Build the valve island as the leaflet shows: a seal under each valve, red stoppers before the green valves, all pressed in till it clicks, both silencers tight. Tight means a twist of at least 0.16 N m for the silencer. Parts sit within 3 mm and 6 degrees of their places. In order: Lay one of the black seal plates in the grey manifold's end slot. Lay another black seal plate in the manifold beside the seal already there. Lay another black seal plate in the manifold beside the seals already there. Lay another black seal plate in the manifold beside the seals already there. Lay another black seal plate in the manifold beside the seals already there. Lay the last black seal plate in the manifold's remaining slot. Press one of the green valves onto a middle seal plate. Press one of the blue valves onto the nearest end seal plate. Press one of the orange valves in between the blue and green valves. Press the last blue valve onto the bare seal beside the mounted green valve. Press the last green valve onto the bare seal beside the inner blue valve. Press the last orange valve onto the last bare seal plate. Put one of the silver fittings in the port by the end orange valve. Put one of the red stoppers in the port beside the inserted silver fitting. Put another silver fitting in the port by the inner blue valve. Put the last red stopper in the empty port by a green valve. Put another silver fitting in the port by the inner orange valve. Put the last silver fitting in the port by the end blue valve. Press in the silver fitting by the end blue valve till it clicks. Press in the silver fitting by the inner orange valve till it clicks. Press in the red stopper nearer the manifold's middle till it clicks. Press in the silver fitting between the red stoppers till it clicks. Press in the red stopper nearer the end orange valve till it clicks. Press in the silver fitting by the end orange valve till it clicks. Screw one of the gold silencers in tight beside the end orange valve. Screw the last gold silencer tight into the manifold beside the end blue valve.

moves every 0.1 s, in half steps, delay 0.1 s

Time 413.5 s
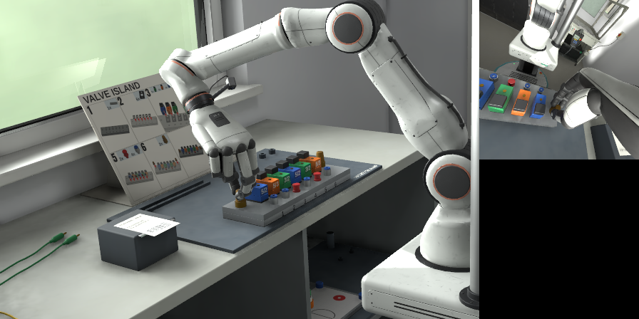C516 R490638671506600505555500417006t522550676i534574677m509581678r486561580l469559572e553548650

R500502500499500504500
hold
Ri499498499m500490496
Rt501511497m500491496
Rt501505499i499499500m500496499
Rt500499500i500499500m499500500
Rt500499500i500501500m500501500
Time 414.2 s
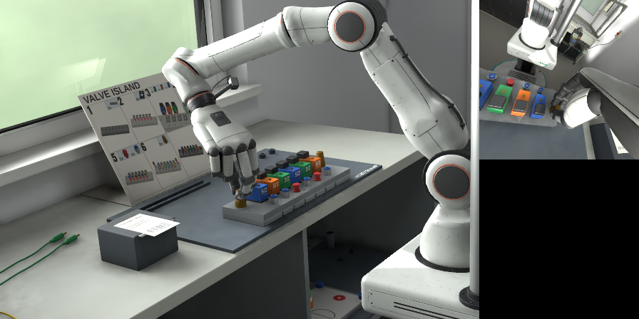C516 R490638671505600504555501416007t522549676i534575677m509581678r486561580l469559572e554548650

R500502500t500498500i500502500m500502500
Rt500498500i500502500m500503500
Rt500496500i500505500m500505500r500500501l500500501
Rt500496500i501512500m500506499r500498506l500499502
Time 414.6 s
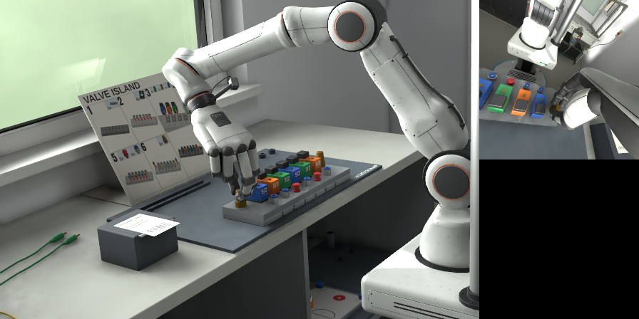C516 R490638671505600504555501417013t522547676i534577677m509584678r486561580l469559572e554548650

Rt500498500i500513500r500498505l501497507
Ri499508500m500501500r500498509l501498505
R502496500500498500500i499501501l501497505
R502490498503468495500t500500501r500499506l501498504
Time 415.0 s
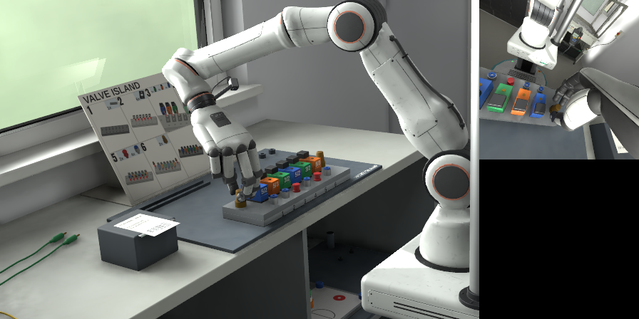C516 R490638671504600504555501417024t522544676i534590677m509589678r486558589l469556579e554548650

R500482498510432488500
R497480492513414481500r500500503l501500502
R494482491512412477500l500501502
R494484491512412475500
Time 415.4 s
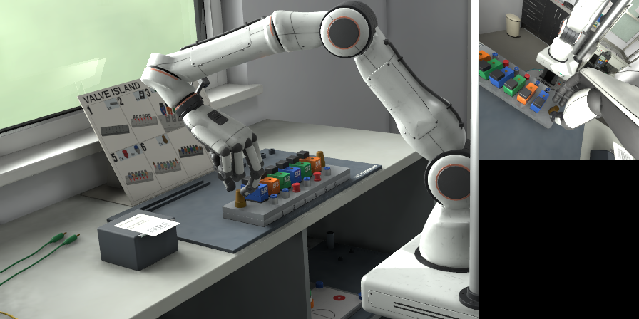C516 R489634671508599513588499453023t522544677i534589678m509589678r486557593l470554583e550549645

R497490492507408472500l500501502
R499498494501400471500
R500500498495394470500
R502498498491394473500
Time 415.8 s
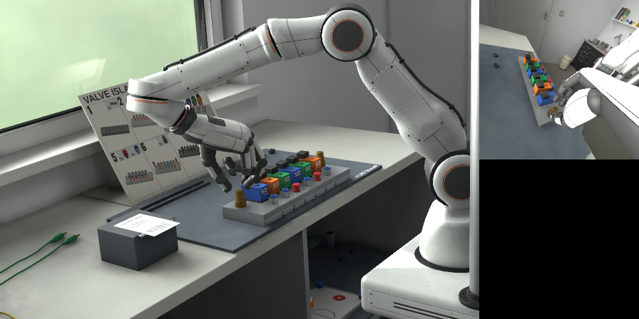C516 R488633670513597522596482523023t522544677i534589678m509589678r486557594l470556585e547549635

R502498498489396474500
R502498498489396474500
R502498498489396475500
R504498497489394475500
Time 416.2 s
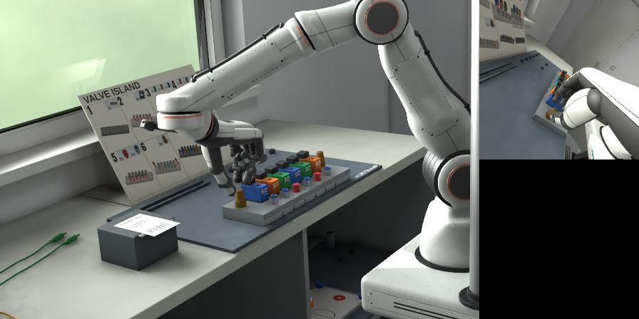C516 R488633670515596524547472584023t522544677i534589678m509589678r486557594l470556585e561541628

R504498497487394476500
R503498495488398478500
R506498497487404482500
R506498499485406482500
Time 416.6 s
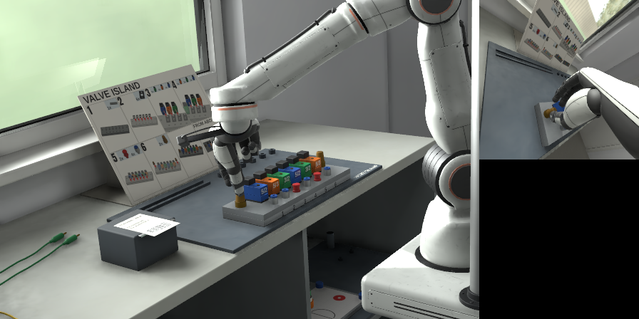C516 R488633669514596525470480593023t522544677i534589678m509589678r486557594l470556585e584534628

R506496501483418487500
R506496501486436492500
R507496503489450498500
R505498503489454498500
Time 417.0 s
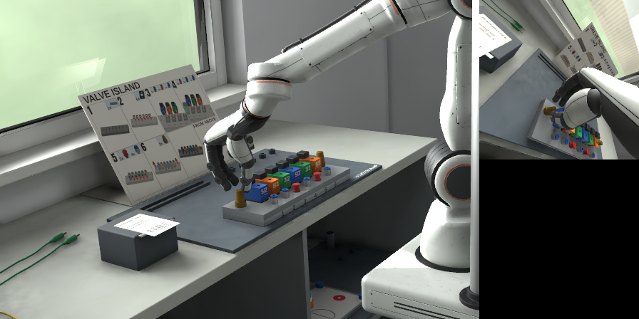C516 R489634669512597522423495564023t522544677i534589678m509589678r486557594l470556585e604533628

R505498503489456496500
R503500504491458497500
R503502504494462499500
R503502504493466497500
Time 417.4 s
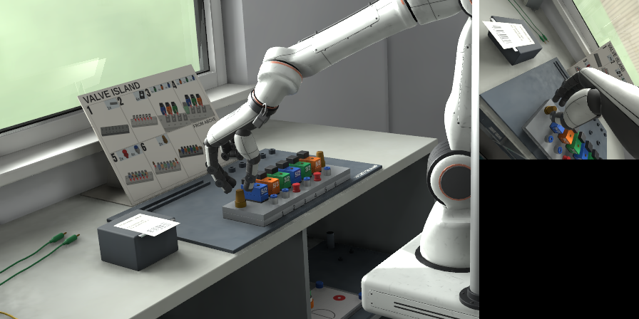C516 R489634669509598519407501536023t522544677i534589678m509589678r486557594l470556585e610534625

R503502504491468497500
R503504504491466497500
R503504504493466497500
R502506502493464497500
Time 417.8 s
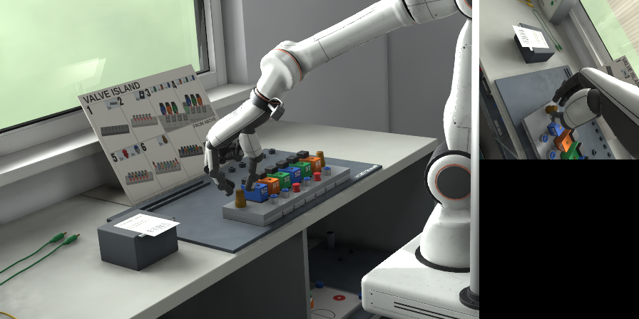C516 R489635669508598516401506511023t522544677i534589678m509589678r486557594l470556585e609534624

R502508502491462497500
R503510504491462497500
R501510504491462497500
R502510502491460497500
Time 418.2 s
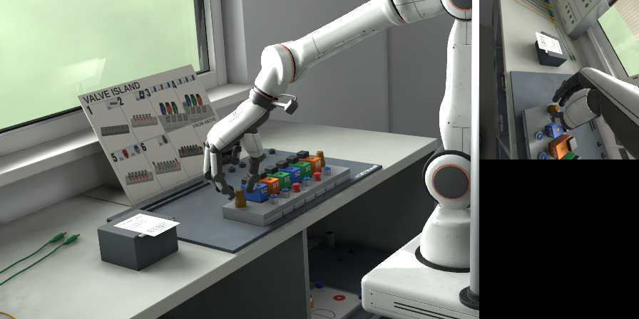C516 R490637670506599514402508483023t522544677i534589678m509589678r486557594l470556585e604533625

R500508502494466499500t500505500i500496500m500496500
R500506502496482499500t500506500i500495500m500495500
Rt500506500i500494500m500495500
R502500500498500500500t500500499i500494500m500495500
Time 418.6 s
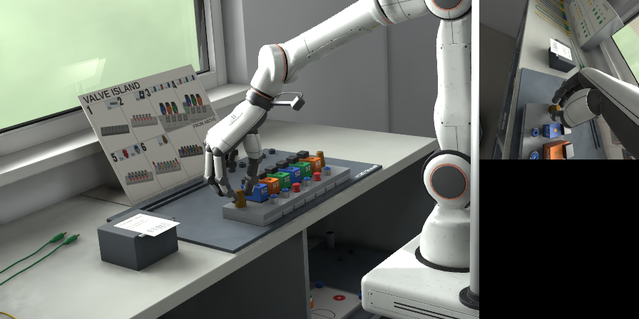C516 R489639670505599511407508463016t522547677i534585678m509584678r486557594l470556585e597533629

Ri500494500m500495500
Ri500494500m500495500
Ri500494500m501500500
Rt500504499i500498499m500499499r500500499l500500499
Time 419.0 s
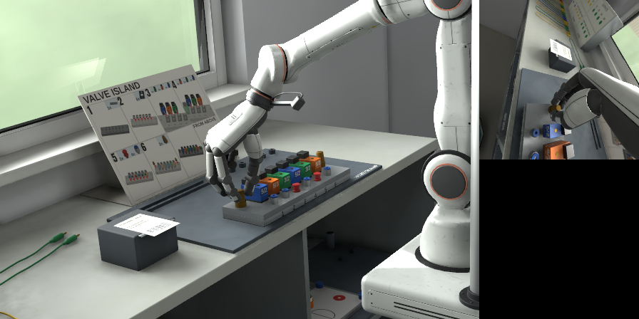C516 R489639669504599510407508463012t521546677i534578679m509580678r486557594l470556585e597533629

Rt501510498i499497498m500496498r500500496l500500497
Rt501512497i499497498m499494498l501501496
R502498502500504500500i499495498r500500496l501501496
R502498500502518502500r500500496l501501496
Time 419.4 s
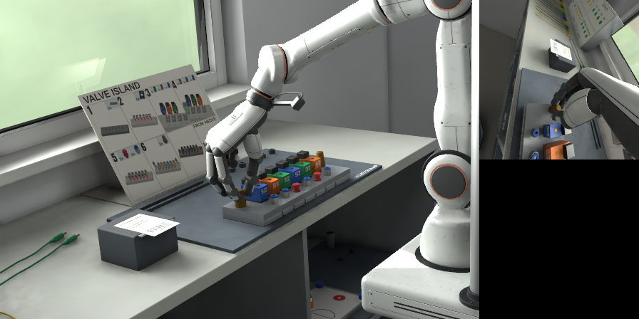C516 R489639670504599510407508464009t521548676i534577678m509580678r486557590l470556581e597533629

R502500500507532503500m500494497r500500496l501501497
R502500498507538503500r500501496l501501497
R500500498507540503500t501512497i498495498m500493497r500501496l500501497
R500500500507540503500t502513496i498494498r499501496l500501497
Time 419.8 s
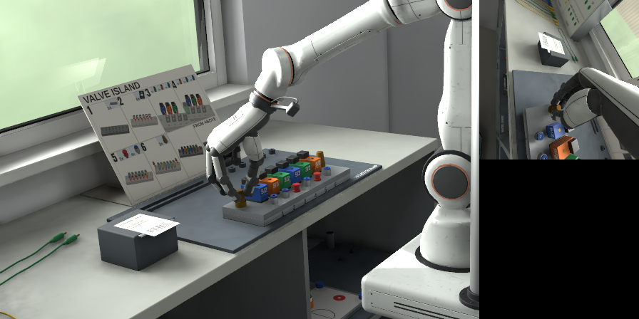C516 R489639670506599513401507487008t521548676i534577678m509580678r486558585l470558577e602533626

R502500500507536505500t502514496m500492496r499501496l500501497
R502500498507532505500l500501497
R502500498507532503500r500502498
R500500498507532503500m499491496
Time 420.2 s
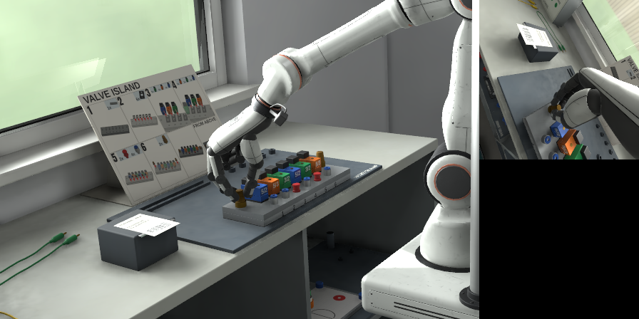C516 R489639669507599515401505514008t521549676i534577678m509580678r486559581l469559573e607534625

R500500498507532503500
R500500500507532503500t503514496r499502499
R500500500507532503500
R500500498509536504500
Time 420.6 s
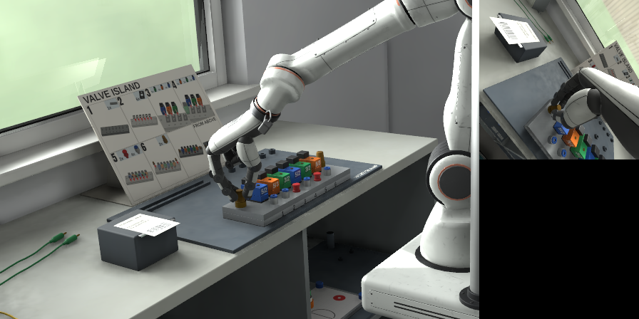C516 R489639669508598517407501537008t520549676i534576678m509580678r486561580l469559572e608534625

R500500498511540506500
R500500500511542506500
R500500500509544504500
R498500500509548506500
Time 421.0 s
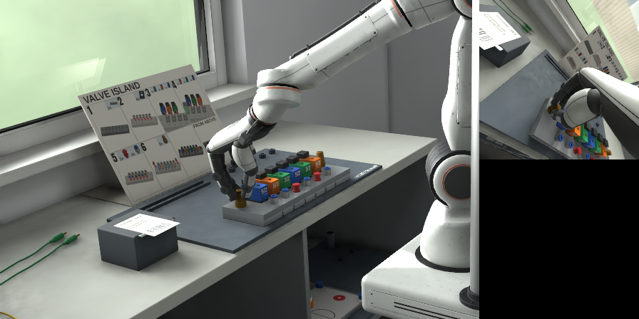C516 R489639669509597521423494563008t520550676i534576678m509581679r485561580l469559572e606533627

R498500500514564510500
R498500500517580513500t505513497m499489495
R498500502515594518500
R498500502514602522500
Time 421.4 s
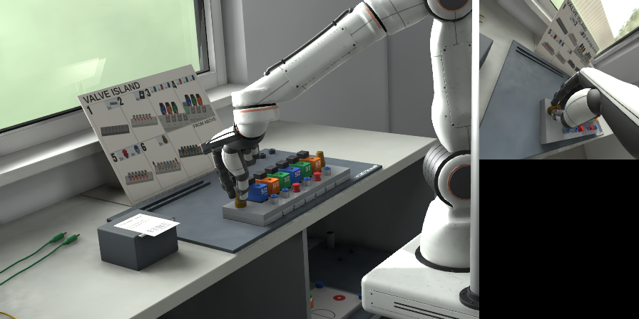C516 R489638670511596524465481592007t520550676i534576678m508580679r485561580l469559572e593533628

R499502504514604522500
R499502504514606522500
R501502504512606520500
R501504504512606520500
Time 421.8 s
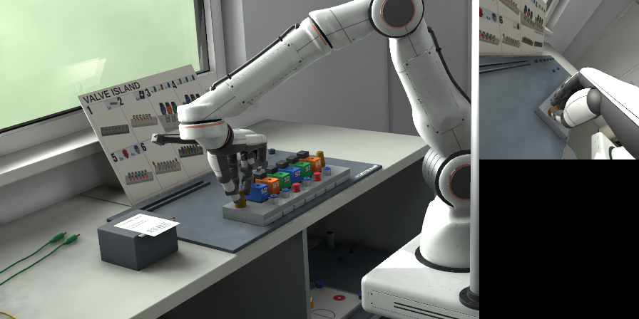C516 R489638670512596525543472586007t521550676i534576678m508580679r485561580l469559572e567539627

R503504504512606522500
R503504504513606524500
R503504504509606525500
R503504504505606526500m500492496
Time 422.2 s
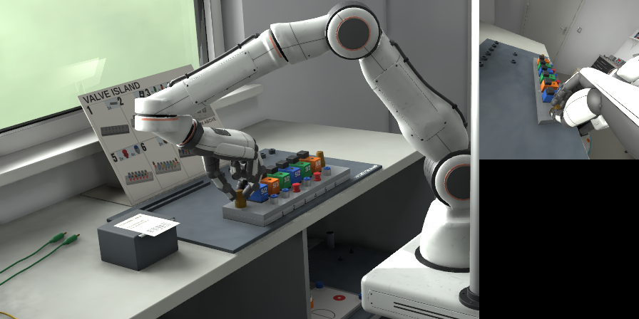C516 R489638670513596525595480526006t522550676i534576678m508579678r485561580l469559572e549548632

R505502503499604527500
R505502505491600528500
R505502507487598527500
R505502507484596525500t501513496
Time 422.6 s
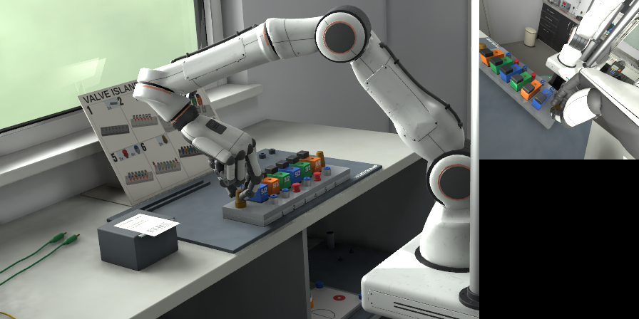C516 R490638671511598515588498452007t523550677i534575677m508580677r485561580l469559572e546551643

R503502506486582521500
R503502504490548514500
Rt500513496i499496499m500489496
hold
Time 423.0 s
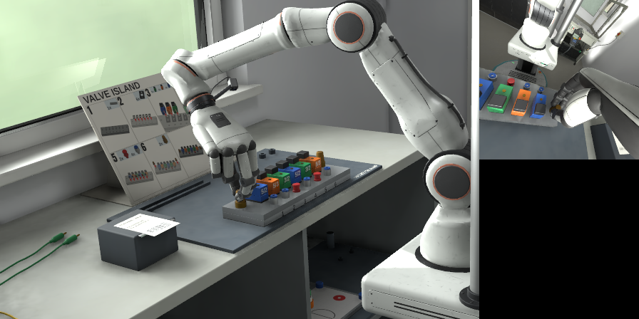C516 R490638671505600504555501416007t523550676i533575677m508581678r485561580l469559572e554548650

hold
Rt500508497i499498499m500493497
Rt500502499i500499499m500498499
Rt500499500i500501500m500501500
Rt500499500i500502500m500502500
Rt500498500i500502500m500502500
R500500500t500497500i500502500m500502500
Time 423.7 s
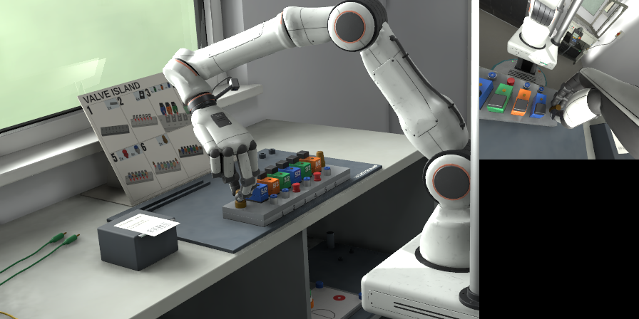C516 R490638671504600504555501417010t523548676i534577678m508582678r485561580l469559572e554548650

Rt500494500i500509500m500506500r500499502l500499502
Rt499497500i500512500m500507499r500500505l501496504
Ri500511500m500505500r500499506l500499506
Ri500504500m500501500r500499504l501499504
